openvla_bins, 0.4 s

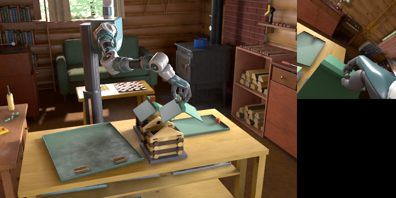R 153 8 1553, 2 94 35, 100 -4 4, 13, tips 15 32 124, 24 60 126, 7 61 125, -10 42 56, -22 42 51. Base. Camera 810, -2 -94 -34

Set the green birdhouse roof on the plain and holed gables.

90 128 124 128 102 118 0 128 128 128 128 128 128 128 128 128 128 128 128 128 128 128 128 128 128
